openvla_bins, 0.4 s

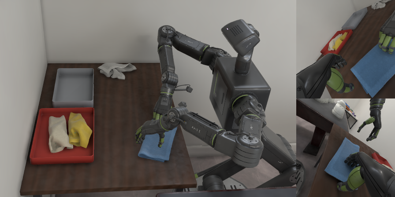R 77 127 1810, -9 87 48, -22 45 -86, 68, tips 15 5 125, 21 88 126, 4 88 125, -13 87 122, -27 87 110. L 13 178 1579, -7 79 61, 90 31 -31, 64, tips 15 -7 124, 21 -86 125, 4 -86 125, -13 -87 121, -28 -89 109. Base. Camera 1935, 6 -83 -56

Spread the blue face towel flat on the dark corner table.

128 129 126 126 127 129 71 130 151 124 127 114 127 128 119 127 128 124 128 128 124 128 128 128 128 128 128 128 171 128 128 128 128 128 128 128 128 128 128 128 128 128 128 128 128 128 128
